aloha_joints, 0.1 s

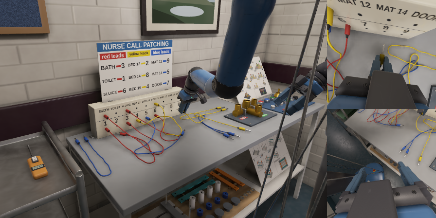R joints -24 -17 128 40 -94 -62, 284 34 992, -6 68 -73, 100 9 0, 94. L joints 19 14 77 -11 -69 27, 562 422 851, 29 29 -91, 70 -72 0, 13. Torso joints 767. Base. Camera -560 358 1269, 93 14 -35, 15 -99 0
[0.329, 0.239, 1.347, -0.190, -1.206, 0.475, 0.13, -0.422, -0.294, 2.242, 0.703, -1.634, -1.079, 1.00, 0.767, 0.000, 0.000, 0.000]

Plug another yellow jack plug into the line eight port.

[0.349, 0.310, 1.188, -0.195, -1.122, 0.503, 0.00, -0.423, -0.294, 2.242, 0.703, -1.634, -1.079, 1.00, 0.767, 0.000, 0.000, 0.000]
